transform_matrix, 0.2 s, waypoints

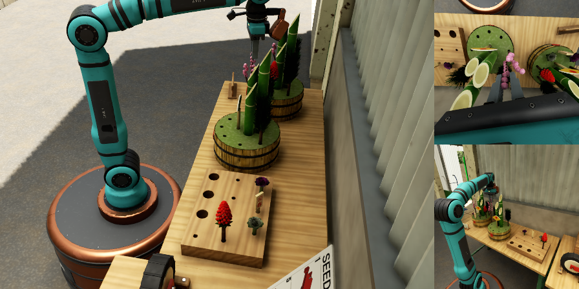R 576 119 386, 0 1 -100, -12 99 1, 15. Camera 525 -1152 971, -5 79 -62, 100 6 0
matrix: -0.992 -0.123 0.004 0.576 -0.123 0.992 0.006 0.119 -0.005 0.006 -1.000 0.386; gripper: 0.015

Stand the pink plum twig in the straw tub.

matrix: -0.992 -0.123 0.003 0.574 -0.123 0.992 0.006 0.118 -0.004 0.006 -1.000 0.336; gripper: 0.012
